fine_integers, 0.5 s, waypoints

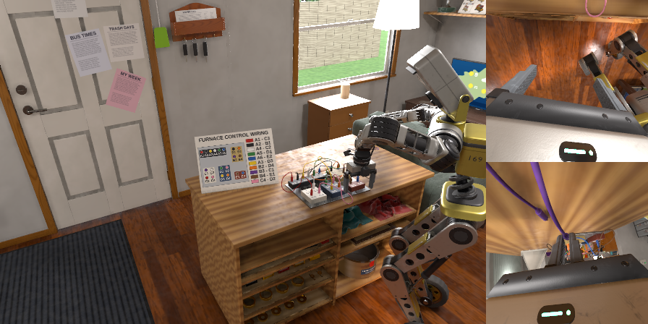R 446 -401 64, 16 74 -65, -98 21 0, 11. L 331 190 170, 0 0 -100, -72 -70 0, 110. Base. Camera 78 1572 990, 46 -77 -45, -87 -49 -5
44555,-40142,6433,-14983,18512,6834,1055,33051,19027,16950,-28914,12175,-20,11000,0,0,0

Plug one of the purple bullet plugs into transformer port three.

45240,-38127,19680,-22061,17361,5228,0,33050,19032,16950,-28916,12179,-22,11000,0,6,2
